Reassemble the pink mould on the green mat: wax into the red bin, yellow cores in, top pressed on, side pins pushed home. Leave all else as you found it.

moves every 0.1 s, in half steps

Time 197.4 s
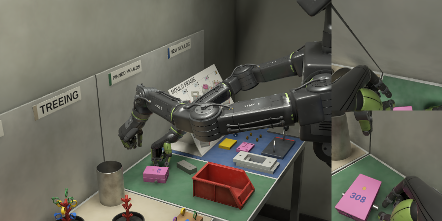C522 R483707625497592460403508524002t515534624i516558625m507544574r490541566l479540559e573637673 L464676610526591531595470507000t515463625i516444626m506457574r490460566l479461559e521623533

R502498490502500500500t500502499i500497499
R502498490t500506498i501492498m500499498r500500498l500500498
R502498490t499501500i500498500m500499500r500499500l500499500
R502498492t500504499i501496499m500500499r500500499l500500499
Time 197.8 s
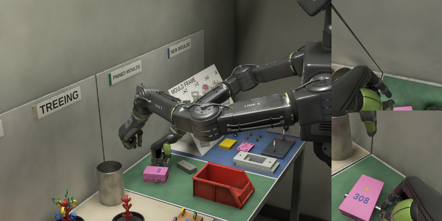C522 R483707623497592461403507524000t515539623i517553625m507543573r490541565l479539558e572637672 L464676610526591531595470507000t515463625i516444626m506457574r490460566l479461559e521623533

R502498494t501504499i501496498m500500497r500500497l500500498
Ri501497499
R502498496t501501500i500499500m500500497l501500498
Rm500500497r500501498l500501498
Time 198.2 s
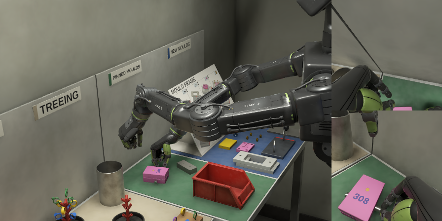C522 R483707623497592461403508524000t515540623i517553624m507543570r490540562l478539556e572637672 L464676610526591531595470507000t515463625i516444626m506457574r490460566l479461559e521623533

Rr500500498 Lt499505500i499495500
R502496498t500489503i499511503m499500500r500500499l500501500 L506494496t500517500i499483500
R504496500t500466504i498535503m500500502r500500502l500500502 L508490494t500529500i499471500
R504492502t500452500i497549499r500500505 L512484489t500536500i499464500
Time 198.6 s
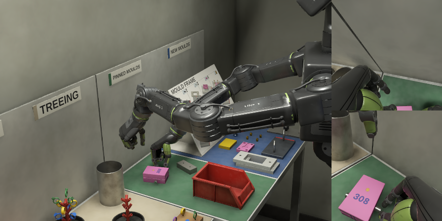C522 R483707622497592461403508524011t515529626i516565628m506544569r490541561l478540555e572637672 L464676609526591531595470507019t515477625i515429626m506457575r490460566l479461559e520623532

R504488506t501459497i500541496m500500502 L515478487t500534499i500466498
R502482508m500500504r500500502l500500502 L521470483t500523498
R504478510r500500501 L527464481
R506470510t500497499m500500503 L531460477
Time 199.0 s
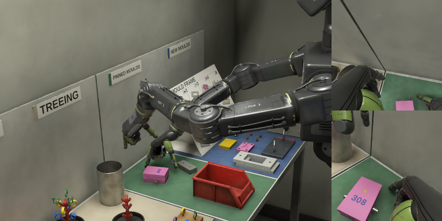C522 R483704624497592461403507524071t515489623i515605624m506543573r490541565l478540558e573636674 L468670606526591531595470507069t515511623i515396624m506457575r490460566l479461559e520622526

R507464512 L533458477
R505456514l501499501e501472516 L533456475
R505450512 L533456475
R507448512 L531460477
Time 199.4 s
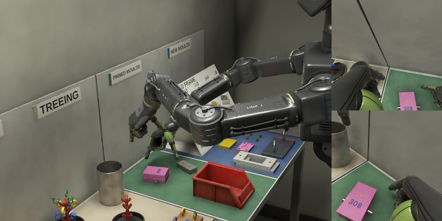C522 R484695627497592461403507524072t515488623i516606624m506543574r490541566l479539559e574630678 L475661601526591531595470507070t515512623i515396624m506457575r490460566l479461559e519619517

R507450512 L529464481e499482476
R506456510 L523468483
R506466508 L517474485
R502474504 L514482489
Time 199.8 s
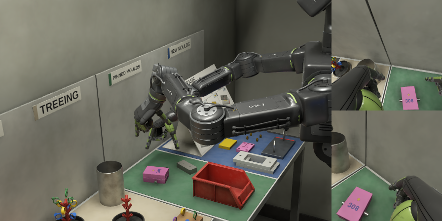C522 R485687629497592461403507524072t515488623i516606624m506543574r490540566l479539559e575626681 L479655598526591531595470507070t515512623i515396624m506457575r490460566l479461559e519616512

R502484502 L510488494
hold
hold
hold
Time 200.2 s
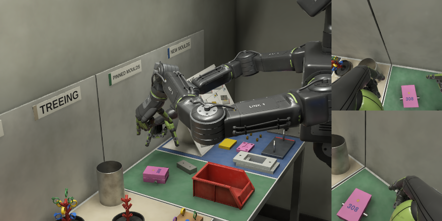C522 R485685630497592461403507524072t515488623i516606624m506543574r490540566l479539559e576625682 L481654597526591531595470507070t515512623i515396624m506457575r490460566l479461559e519615512

hold
hold
hold
hold
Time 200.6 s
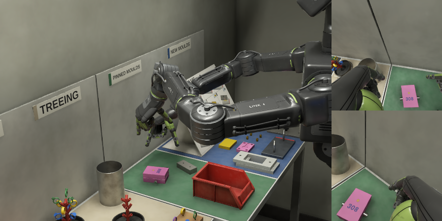C522 R485685630497592461403507524072t515488623i516606624m506543574r490540566l479539559e576625682 L481654597526591531595470507070t515512623i515396624m506457575r490460566l479461559e519615512

hold
hold
hold
hold
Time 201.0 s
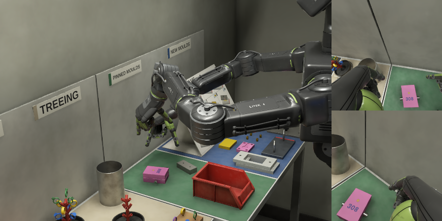C522 R485685630497592461403507524072t515488623i516606624m506543574r490540566l479539559e576625682 L481654597526591531595470507070t515512623i515396624m506457575r490460566l479461559e519615512

done
